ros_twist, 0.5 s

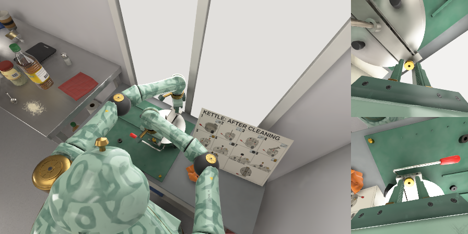R 417 152 120, 0 0 -100, -4 100 0, 31. L 642 151 120, 1 0 -100, 79 61 0, 31. Base. Camera 120 -118 966, 47 24 -85, 50 -87 2

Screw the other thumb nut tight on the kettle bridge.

right_twist: {linear: {x: 0.000, y: -0.001, z: 0.000}, angular: {x: -0.01, y: 0.01, z: 2.08}}
right_gripper: {position: 0.031}
left_twist: {linear: {x: -0.001, y: 0.000, z: -0.001}, angular: {x: -0.01, y: -0.01, z: 2.10}}
left_gripper: {position: 0.031}
cmd_vel: {linear: {x: 0.000, y: 0.000}, angular: {z: 0.000}}
